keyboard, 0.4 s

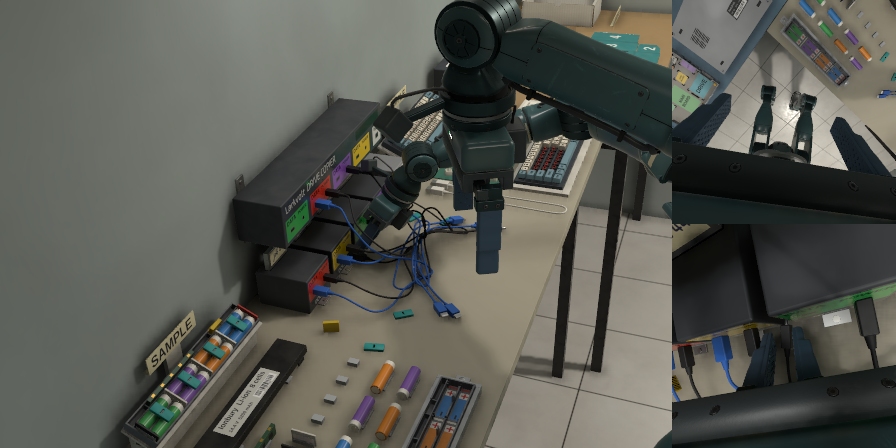R -11 883 1361, -55 84 0, 40 26 88, 20. L 108 450 711, 0 100 0, -6 0 100, 110. Base. Camera 915, -4 52 85, 100 7 0

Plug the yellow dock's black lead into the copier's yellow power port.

R> a3 f13 s1 i4 l2 x5
